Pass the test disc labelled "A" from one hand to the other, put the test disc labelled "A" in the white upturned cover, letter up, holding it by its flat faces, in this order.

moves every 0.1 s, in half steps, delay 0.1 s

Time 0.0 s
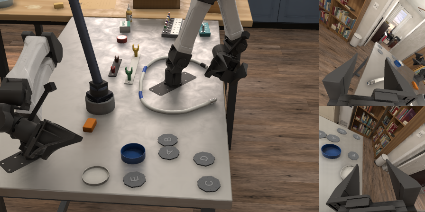C533 R446672474589530466493436424075 L564680579511513401408464485075

hold
L495500495503506495500
R502498502498498502500 L489502485507514487500
R503496505495494503500 L481502475511526478500
R505494507493492503500 L472504467515536466500
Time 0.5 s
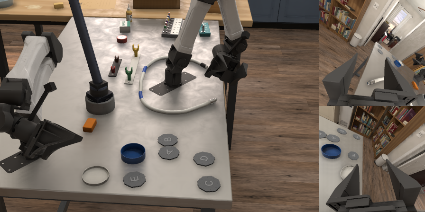C533 R446672474589530466493436424075 L564680578509513401408464486075

R508492510493490505500 L469506463518542455500
R511488515492486507500 L467506464519544451500
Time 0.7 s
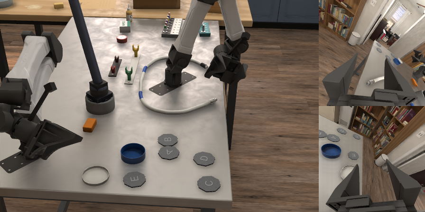C533 R446673474589530467494435424075 L562681575502515401405469493075

R513484517490484508500 L464508466518544446500
R511482515488482510500 L464512468518546446500
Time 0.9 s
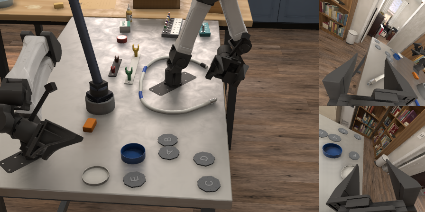C533 R447673475590530469496434425075 L560681573496517402403475500075

R511486515488482510500 L464514468516546446500
R511490517488482510500 L463516470514548446500
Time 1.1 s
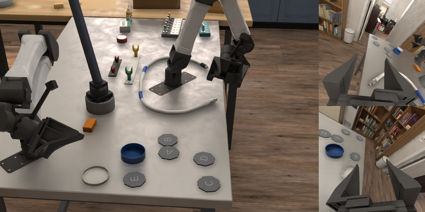C533 R448671476591531473501432427075 L557681570486522403402487511075

R511492517485482511500 L463516472514548446500
R511492517485484511500 L465516474512548445500
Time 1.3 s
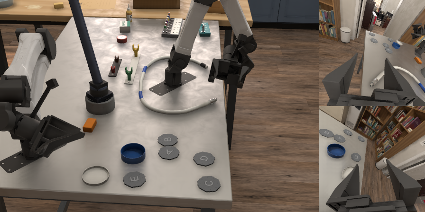C533 R449670477592531475504431428075 L555682568480525405402493519075

R511490515485484511500 L466516476510548445500
R511492515485484511500 L468518479508548444500
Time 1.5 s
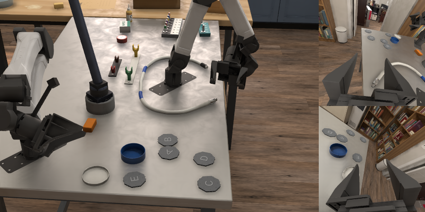C533 R450670479592532479509429431075 L551683565470530410405504532075

R509494514485484511500 L472520480506548444500
R509494514486484509500 L471520482506548444500
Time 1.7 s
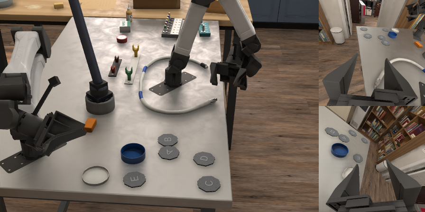C533 R451670480593533482513427433075 L549684563464535413410512542075

R507494514486482509500 L475520482504548444500
R507492514486482509500 L477520485502548443500
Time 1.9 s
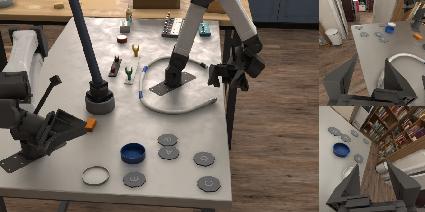C533 R451669481593534485517425436075 L546685561458539418417520552075

R507492514486482509500 L479522485501550445500
R507492516484482509500 L481522486500550445500
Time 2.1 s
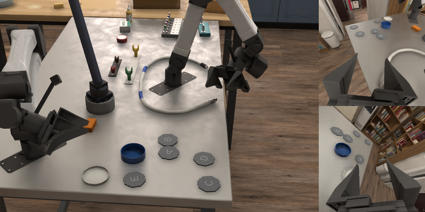C533 R452669482593535488520424438075 L544686560453544423425527561075

R508494518484482507500 L483522486498550444500
R509494516484482507500 L484520486498550444500
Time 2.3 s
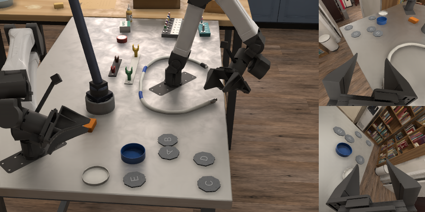C533 R453669483593536491524422442075 L542687558449548429436534569075

R509494516484482507500 L487518485496548444500
R507494514484482507500 L489518483494550443500
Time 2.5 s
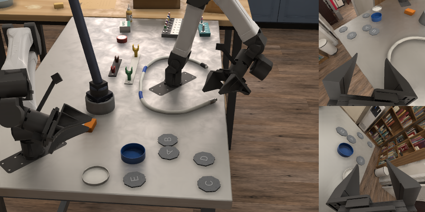C533 R453669485593536494527421445075 L540688557446553434447539575075

R507492514484482507500 L492518482491550445500
R507494514484482507500 L496518483491550445500
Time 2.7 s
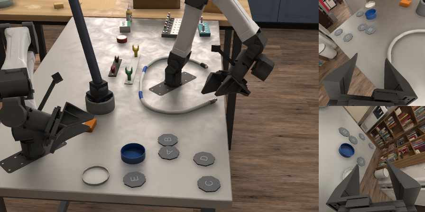C533 R454668486593537497530420448075 L538689556444558440460545580075

R507494514484480507500 L498518481489548445500
R507494514484482507500 L500516480489548447500
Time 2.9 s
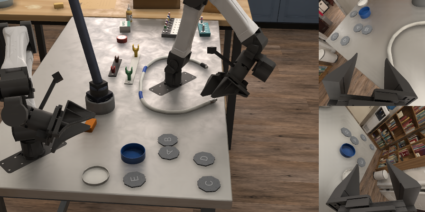C533 R454668487593537500533419452075 L536691554443562446474549583075

R507494514484482507500 L501514478487548446500
R507494516485482505500 L503512476485550446500
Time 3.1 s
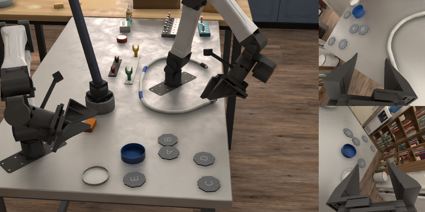C533 R455668488592538503536418456075 L534692553443566451488552584075

R507494516485482505500 L505512475485550448500
R507496514485482505500 L506510473483550447500
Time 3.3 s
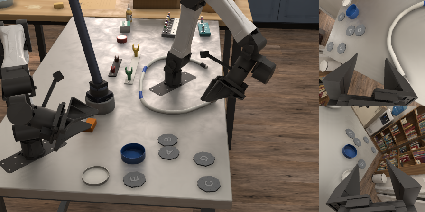C533 R456668490592539506538417460075 L533693551444570456502555584075

R507496514485482505500 L507510469483548447500
R508496512485480505500 L507508467481548447500
